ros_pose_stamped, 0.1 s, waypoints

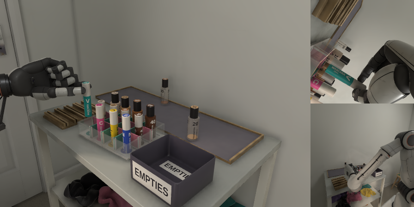R 519 171 955, 52 -85 -1, 85 52 1, 6, tips 21 47 176, 22 84 178, 10 64 89, -14 61 80, -31 60 72. Base. Camera 115 -455 1200, 71 60 -38, 65 -76 1
pose: {position: {x: 0.5193, y: 0.1709, z: 0.9546}, orientation: {x: 0.350, y: 0.620, z: -0.341, w: 0.614}}
gripper: {position: 0.0059}
thumb: {thumb_x: 0.0214, thumb_y: 0.0466, thumb_z: 0.1759}
index: {index_x: 0.0223, index_y: 0.0836, index_z: 0.1776}
middle: {middle_x: 0.0097, middle_y: 0.0640, middle_z: 0.0893}
ring: {ring_x: -0.0142, ring_y: 0.0610, ring_z: 0.0796}
little: {little_x: -0.0314, little_y: 0.0597, little_z: 0.0722}
base: {forward: 0.0000, left: 0.0000, turn_left: 0.000}

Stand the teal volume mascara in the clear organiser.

pose: {position: {x: 0.5200, y: 0.1679, z: 0.9426}, orientation: {x: 0.350, y: 0.619, z: -0.341, w: 0.615}}
gripper: {position: 0.0000}
thumb: {thumb_x: 0.0224, thumb_y: 0.0573, thumb_z: 0.1725}
index: {index_x: 0.0242, index_y: 0.0730, index_z: 0.1740}
middle: {middle_x: 0.0097, middle_y: 0.0640, middle_z: 0.0891}
ring: {ring_x: -0.0144, ring_y: 0.0614, ring_z: 0.0794}
little: {little_x: -0.0308, little_y: 0.0597, little_z: 0.0722}
base: {forward: -0.0003, left: 0.0004, turn_left: 0.000}
